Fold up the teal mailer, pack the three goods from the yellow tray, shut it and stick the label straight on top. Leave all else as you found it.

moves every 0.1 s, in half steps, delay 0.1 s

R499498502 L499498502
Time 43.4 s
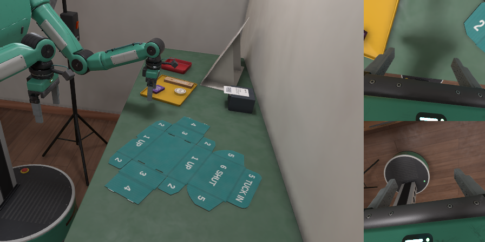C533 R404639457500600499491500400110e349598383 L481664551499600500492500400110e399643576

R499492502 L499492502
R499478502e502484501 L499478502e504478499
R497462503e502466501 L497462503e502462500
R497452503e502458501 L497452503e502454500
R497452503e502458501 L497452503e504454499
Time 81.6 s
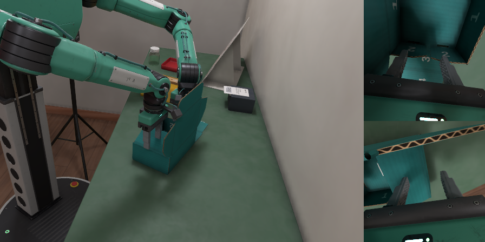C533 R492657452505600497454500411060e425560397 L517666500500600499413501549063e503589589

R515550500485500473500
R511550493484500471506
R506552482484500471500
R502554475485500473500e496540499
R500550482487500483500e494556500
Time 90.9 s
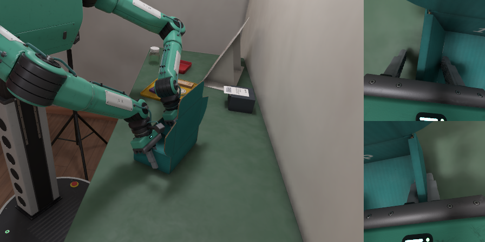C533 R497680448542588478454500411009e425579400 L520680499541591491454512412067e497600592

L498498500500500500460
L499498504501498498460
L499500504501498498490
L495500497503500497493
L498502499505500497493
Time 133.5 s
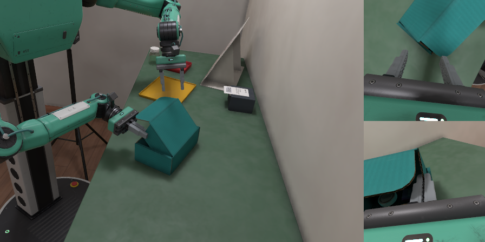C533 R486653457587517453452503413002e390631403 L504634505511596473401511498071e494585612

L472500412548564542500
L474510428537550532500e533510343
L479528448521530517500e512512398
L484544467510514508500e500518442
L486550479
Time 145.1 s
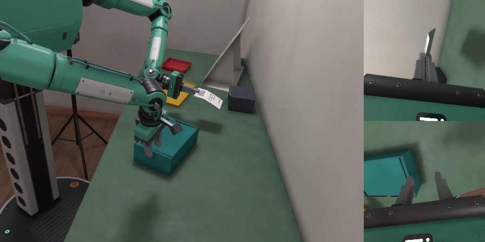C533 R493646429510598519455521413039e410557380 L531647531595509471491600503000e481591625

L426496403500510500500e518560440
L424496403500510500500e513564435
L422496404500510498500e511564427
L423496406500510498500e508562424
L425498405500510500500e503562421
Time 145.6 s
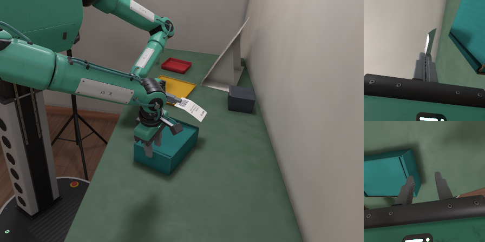C533 R493646429510598519455521413039e410557380 L511646505592509463492600503000e485608608

L429500406500510500500e498558418
L442518418500510500500e493552423
L459532436500508500500e491542438
L479524464e495524462
L493508489
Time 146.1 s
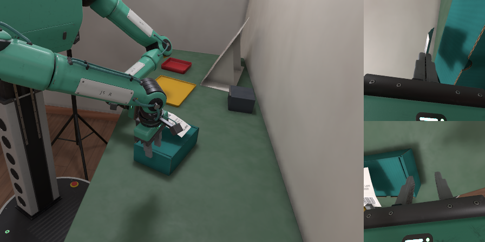C533 R493647428510598519455521413039e410557380 L495650482589509455492600504000e484623588

L498500500
hold
hold
hold
hold
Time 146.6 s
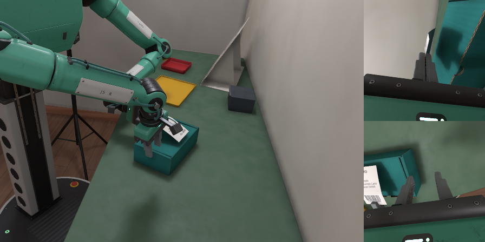C533 R493646429510598519455521413039e410557380 L494651480588509454492600504000e484624587

L500498502
hold
hold
hold
R515504535494500501500 L498512499
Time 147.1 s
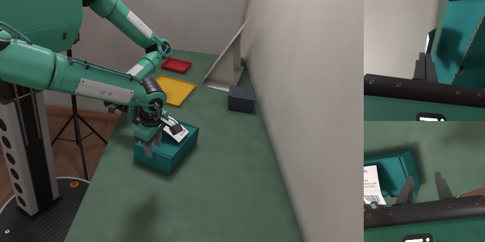C533 R493646428510598519455521413039e410557380 L495651480588509454492600504000e484623587

R534512572489500505500 L497526497
R547516596487500507500e582508589 L500520500
R550516603487500507500e583512601 L500508502
R550516603487498505500e577518611 L495512503e500502498
R547516597487498505500e568526615 L488524503
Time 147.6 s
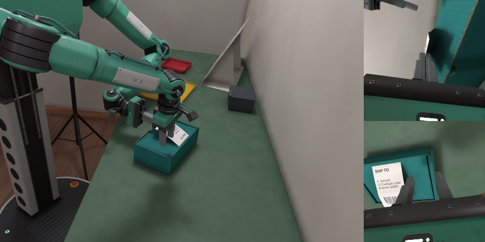C533 R504650450504600509454510412039e426558397 L495656480589509454492600504000e483625586

R544516592487500505500e558532617 L488524501
R538524579489500505500e544538611 L490520500
R523538550e525542576
R507548519e510540539
R498544500500500498500 L497498497
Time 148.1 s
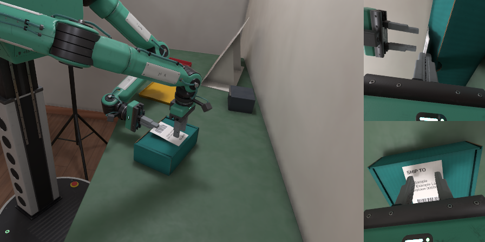C533 R514659470499600500454500411039e439566425 L494661481588509454492600504000e481627585

R497534497
R496518499
R496510499 L499498502500500500510
L499498502500500500509
hold
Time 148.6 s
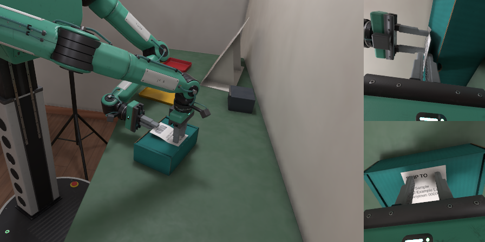C533 R514663470501600500454500411039e439571428 L493661481588509454492600504010e481627585

L498498500
L496498499
L483496506500500502500
L472492521503500505500
L474480554508500516500
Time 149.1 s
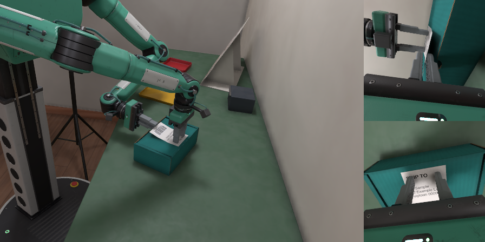C533 R514663470500600500454500411039e439571428 L491660482588510454491599505008e481627586

R496506501 L490466585516500529500
R488492503 L526458595519500536500e527404600
R480478509 L554452594520500538500e532376603
R463478516 L565450589520500538500e522362604
R448492521 L561452586522500538500
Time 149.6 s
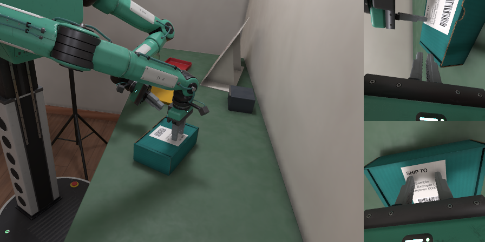C533 R512661471500600500454500411039e439569426 L497651505580543459462590520008e485608608

R457514517 L553452580519500536500
R477530508 L546458569516500531500
R492522502 L527478541509500518500
R496508501 L510492514
R489492505
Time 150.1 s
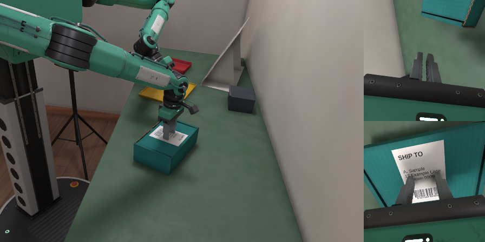C533 R505664474501600499454500411039e438568423 L509641522566567466440574531008e482578629

R480478509e501476498
R461478518e498470490
R445492526
R455514519
R479528507
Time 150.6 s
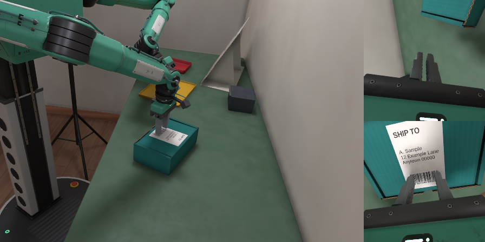C533 R497662479500600500455500411039e438563421 L509641522566567466440574531008e482578629

R494524501
R500508498
R512492491
R536476479
R579474460e508512523
